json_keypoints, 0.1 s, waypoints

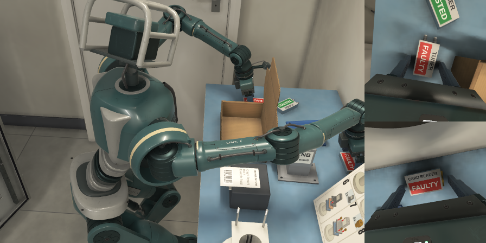R 673 -278 23, 16 -6 -99, -38 -93 0, 110. L 521 125 21, 28 -13 -95, -42 -91 0, 72. Base. Camera -164 -920 935, 27 72 -64, 94 -35 1
{"right": {"points": [654.1, -271.3, 141.5, 697.6, -218.2, 23.6, 648.5, -338.6, 22.9]}, "left": {"points": [487.8, 140.2, 135.3, 501.9, 83.2, 20.9, 540.7, 166.6, 21.2]}, "base": [0.0, 0.0, 0.000]}

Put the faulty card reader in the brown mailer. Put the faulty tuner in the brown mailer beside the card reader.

{"right": {"points": [654.3, -271.4, 142.5, 697.0, -221.9, 24.5, 649.5, -335.3, 23.9]}, "left": {"points": [488.2, 139.8, 135.9, 503.2, 86.5, 21.3, 538.4, 163.8, 21.4]}, "base": [0.2, 0.1, 0.000]}
